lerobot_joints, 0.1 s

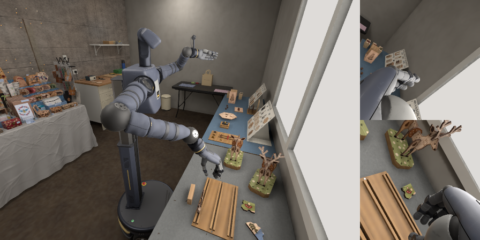R joints 42 93 -70 120 38 -41 47, 437 -441 192, 3 -19 -98, 100 8 1, 21, tips 15 29 124, 21 65 125, 4 65 126, -12 65 121, -27 67 110. L joints 100 63 -60 135 34 -103 153, 514 291 669, 96 -25 -14, -25 -97 0, 96, tips 15 12 123, 21 -106 124, 4 -106 125, -13 -107 122, -28 -104 102. Torso joints 864. Base. Camera 300 -1036 744, -2 90 -43, 100 4 3
{"right_j1.pos": 42.5, "right_j2.pos": 92.6, "right_j3.pos": -69.7, "right_j4.pos": 120.5, "right_j5.pos": 38.5, "right_j6.pos": -40.9, "right_j7.pos": 47.2, "right_grip.pos": 22, "right_thumb_x.pos": 14.6, "right_thumb_y.pos": 28.8, "right_thumb_z.pos": 124.2, "right_index_x.pos": 20.9, "right_index_y.pos": 64.8, "right_index_z.pos": 125.4, "right_middle_x.pos": 4.0, "right_middle_y.pos": 64.9, "right_middle_z.pos": 125.5, "right_ring_x.pos": -12.3, "right_ring_y.pos": 65.4, "right_ring_z.pos": 121.3, "right_little_x.pos": -27.4, "right_little_y.pos": 67.3, "right_little_z.pos": 109.5, "left_j1.pos": 99.8, "left_j2.pos": 63.4, "left_j3.pos": -60.3, "left_j4.pos": 134.6, "left_j5.pos": 33.6, "left_j6.pos": -103.4, "left_j7.pos": 153.4, "left_grip.pos": 100, "left_thumb_x.pos": 15.0, "left_thumb_y.pos": 12.0, "left_thumb_z.pos": 123.1, "left_index_x.pos": 21.1, "left_index_y.pos": -105.7, "left_index_z.pos": 124.2, "left_middle_x.pos": 4.0, "left_middle_y.pos": -106.2, "left_middle_z.pos": 125.3, "left_ring_x.pos": -12.5, "left_ring_y.pos": -106.9, "left_ring_z.pos": 121.6, "left_little_x.pos": -28.1, "left_little_y.pos": -104.4, "left_little_z.pos": 102.2, "t1.pos": 864.1, "forward.pos": 0.0, "left.pos": 0.0, "turn_left.pos": 0.0}

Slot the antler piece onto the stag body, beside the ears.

{"right_j1.pos": 39.6, "right_j2.pos": 95.3, "right_j3.pos": -73.4, "right_j4.pos": 118.4, "right_j5.pos": 31.4, "right_j6.pos": -38.3, "right_j7.pos": 59.1, "right_grip.pos": 22, "right_thumb_x.pos": 15.0, "right_thumb_y.pos": 28.4, "right_thumb_z.pos": 124.2, "right_index_x.pos": 21.4, "right_index_y.pos": 65.6, "right_index_z.pos": 125.7, "right_middle_x.pos": 4.0, "right_middle_y.pos": 65.6, "right_middle_z.pos": 125.3, "right_ring_x.pos": -12.2, "right_ring_y.pos": 66.0, "right_ring_z.pos": 122.0, "right_little_x.pos": -27.2, "right_little_y.pos": 67.3, "right_little_z.pos": 109.6, "left_j1.pos": 99.8, "left_j2.pos": 63.3, "left_j3.pos": -60.4, "left_j4.pos": 134.6, "left_j5.pos": 33.5, "left_j6.pos": -103.4, "left_j7.pos": 153.4, "left_grip.pos": 100, "left_thumb_x.pos": 15.0, "left_thumb_y.pos": 12.0, "left_thumb_z.pos": 123.1, "left_index_x.pos": 21.1, "left_index_y.pos": -105.7, "left_index_z.pos": 124.2, "left_middle_x.pos": 4.0, "left_middle_y.pos": -106.2, "left_middle_z.pos": 125.3, "left_ring_x.pos": -12.5, "left_ring_y.pos": -106.9, "left_ring_z.pos": 121.6, "left_little_x.pos": -28.1, "left_little_y.pos": -104.4, "left_little_z.pos": 102.2, "t1.pos": 864.0, "forward.pos": 0.0, "left.pos": 0.0, "turn_left.pos": 0.0}
